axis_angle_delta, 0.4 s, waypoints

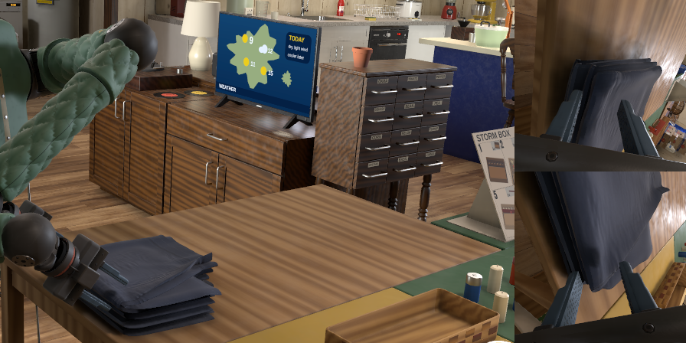R 856 -258 81, 18 75 -64, 15 62 77, 44. L 647 -204 80, 18 74 -64, 15 63 77, 43. Base. Camera 1809 -1208 694, -54 79 -27, 81 58 7

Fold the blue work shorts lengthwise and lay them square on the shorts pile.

right position: -0.4 -2.1 2.6; rotation: -0.63 -0.23 0.75 0.1
left position: -0.5 -2.0 2.6; rotation: -0.57 0.48 0.67 0.1
base: 0.0 0.0 0.0
